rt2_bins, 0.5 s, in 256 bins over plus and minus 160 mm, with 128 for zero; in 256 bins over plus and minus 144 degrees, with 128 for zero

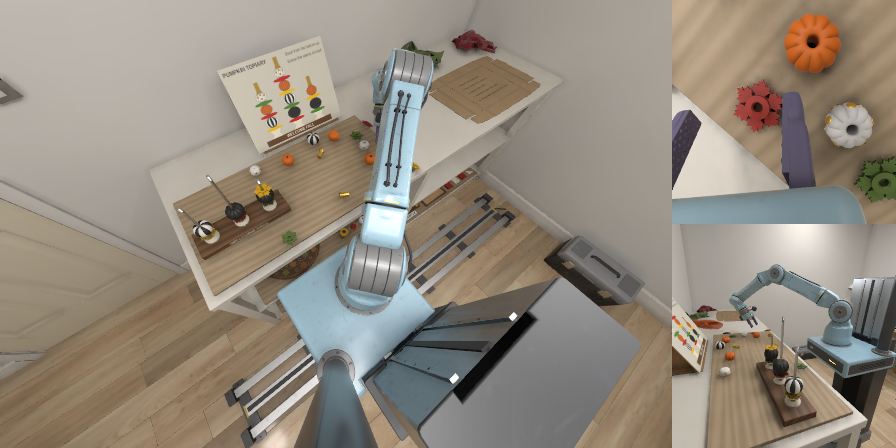R 451 -387 83, -43 34 -84, 61 79 1, 66. Camera -8 147 702, 37 -27 -89, -58 -81 0

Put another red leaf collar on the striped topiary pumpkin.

0 128 126 123 128 128 129 20
